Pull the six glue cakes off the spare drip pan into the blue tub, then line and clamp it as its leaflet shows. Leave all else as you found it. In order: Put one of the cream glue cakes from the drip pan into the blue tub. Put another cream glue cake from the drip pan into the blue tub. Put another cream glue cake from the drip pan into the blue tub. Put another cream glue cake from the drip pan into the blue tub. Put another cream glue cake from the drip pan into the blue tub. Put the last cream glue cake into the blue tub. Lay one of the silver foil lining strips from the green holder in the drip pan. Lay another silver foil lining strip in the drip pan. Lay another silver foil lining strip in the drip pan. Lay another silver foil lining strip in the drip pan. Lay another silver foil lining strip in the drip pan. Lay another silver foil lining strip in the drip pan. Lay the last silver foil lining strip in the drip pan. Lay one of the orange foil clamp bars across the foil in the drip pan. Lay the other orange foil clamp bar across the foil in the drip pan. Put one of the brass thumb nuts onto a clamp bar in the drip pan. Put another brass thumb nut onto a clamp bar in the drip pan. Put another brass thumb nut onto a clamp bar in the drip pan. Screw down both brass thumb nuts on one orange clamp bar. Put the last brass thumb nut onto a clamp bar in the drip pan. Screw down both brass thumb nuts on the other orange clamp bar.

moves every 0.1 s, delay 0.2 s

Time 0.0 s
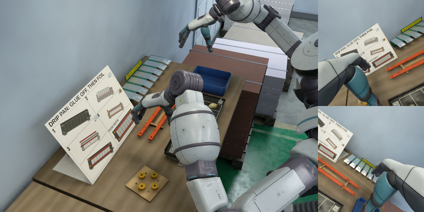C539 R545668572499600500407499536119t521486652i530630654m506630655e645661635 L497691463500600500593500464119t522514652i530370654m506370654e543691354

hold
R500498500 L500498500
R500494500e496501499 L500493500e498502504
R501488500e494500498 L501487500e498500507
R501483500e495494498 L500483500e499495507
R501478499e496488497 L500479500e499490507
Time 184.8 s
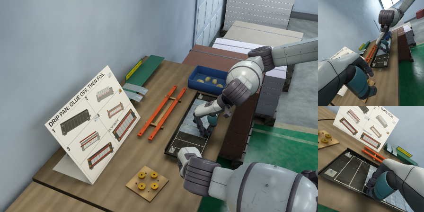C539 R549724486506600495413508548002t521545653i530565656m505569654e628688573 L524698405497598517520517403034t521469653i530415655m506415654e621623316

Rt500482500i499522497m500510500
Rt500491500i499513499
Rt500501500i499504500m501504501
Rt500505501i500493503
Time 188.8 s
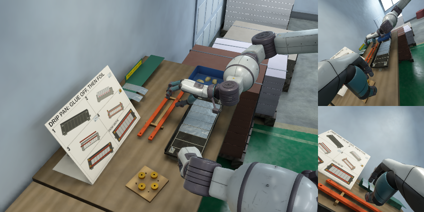C539 R516705520438573528433432530036t521530653i530586655m506586654e635677591 L524698405497598517520517403034t521469653i530415655m506415654e622623316

R472499542e506490512
R472499542e505490511
R472499543e504491510
R473498540e503492507
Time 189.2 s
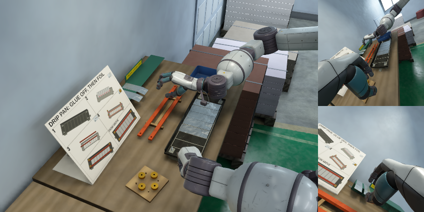C539 R505704537435570529436429528036t521530653i530586655m506586654e637673597 L524698405497598517520517403034t521469653i530415655m506415654e622623316

R483499525e502495504
hold
R501501500
hold
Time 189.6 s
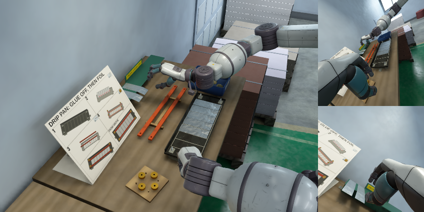C539 R495704553435570529436429528036t521530653i530586655m506586654e638670599 L524698406497598517520517403034t521469653i530415655m506415654e622623316

R500500500
hold
hold
hold
hold
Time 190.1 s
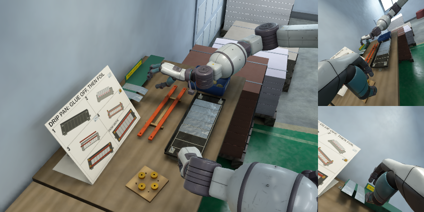C539 R495704553435570529436429528036t521530653i530586655m506586654e638670599 L524698405497598517520517403034t521469653i530415655m506415654e622623316

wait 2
R491516503
R482531507e494512487
R479538508e492514484
R479533508e492512483
R482523507
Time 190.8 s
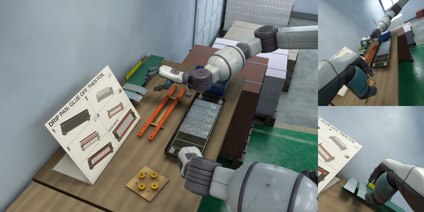C539 R491711554435571529435429529036t521530653i530586655m506586654e637673597 L525698405497599517520517403034t521469653i530415655m506415654e622623316

R485510506
R486504506
R487504506t500502500i500497500m499498500
R493500503t500506500i500494500m499495500
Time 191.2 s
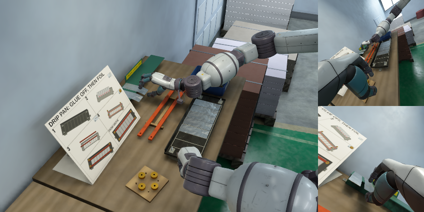C539 R483720558435570529436429528036t521530653i530586655m506586654e633676590 L524698405497599517520517403034t521469653i530415655m506415654e621623316

R500497499i500493500
R503495499t500505500i500493500m500495500
R503494499t500504500i500493500m500495500
R503495499t500504500i500493500m500495500e500495504
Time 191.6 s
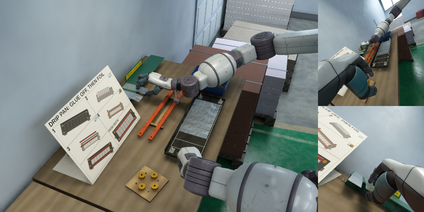C539 R480721559435570529436429529027t521534653i529581655m505582654e632677589 L524698405497598517520517403034t521469653i530415655m506415654e621623316

R502495499t500505500i500493500m500495500
R502495499t500505500i500493500m500495500
R503495499t500505500i500493499m500495500
R503495499t500505500i500494499m500495500
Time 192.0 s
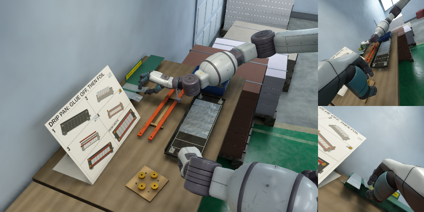C539 R481719559435570529436429528015t521539653i529573655m505576655e632675590 L524698405497598517520517403034t521469653i530415655m506415654e622623316

R503495499t500505500m500495500
Rt500505500m500495500
Rt500506500m500495500
Rt500502500m500499500
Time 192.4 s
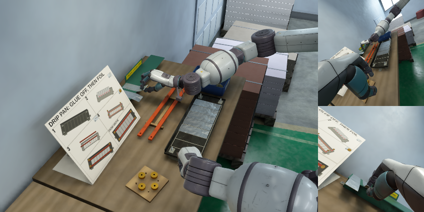C539 R482716558435570529436429529002t522545654i529566655m505570655e633675591 L524698405497598517520517403034t521469653i530415655m506415654e622623316

R500500500t500505498i500496499m500499499
Rt501509496i500493497m501498498
Rt501512496i500491497m501497498
hold
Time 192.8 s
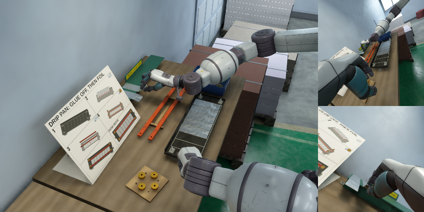C539 R482716558435570529436429529000t522547654i530566655m505567655e633675591 L524698405497598517520517403034t521469653i530415655m506415654e621623316

Rm500497499
R500496500t501511496
R502477499i499492497e500488507
R504456498e500477513
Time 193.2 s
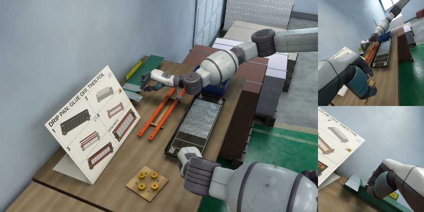C539 R482716558435570529436429529000t522548653i530565655m506566654e633675591 L524698405497598517520517403034t521469653i530415655m506415654e621623316

R508447495e501474514
R511451493e502477513
R516462486e502484510
R523476478e503492507
